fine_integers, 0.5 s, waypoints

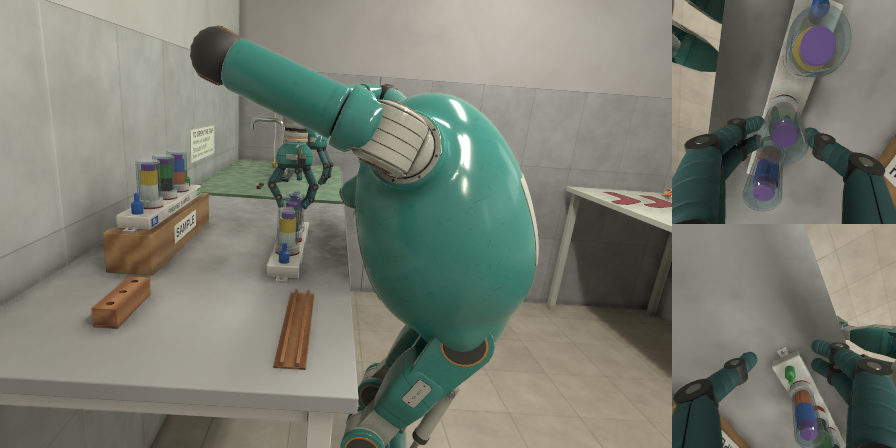R 362 -280 153, 0 0 -100, -99 15 0, 60, tips 0 -39 145, 12 38 147, -12 38 147. L 327 -34 132, 0 0 -100, 87 50 0, 42, tips 0 29 145, 12 -29 146, -12 -30 147. Base. Camera -35 958 386, 23 -93 -28, -96 -26 7
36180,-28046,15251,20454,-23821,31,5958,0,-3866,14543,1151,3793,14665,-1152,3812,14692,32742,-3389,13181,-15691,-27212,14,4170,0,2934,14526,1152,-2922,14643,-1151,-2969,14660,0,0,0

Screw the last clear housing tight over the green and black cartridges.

36172,-28049,15242,20451,-23820,28,6041,0,-3823,14551,1151,3759,14665,-1151,3870,14695,32776,-3450,12825,-19328,-24775,28,2679,0,1176,14042,1151,-1453,14309,-1152,-1494,14333,1,-5,-1
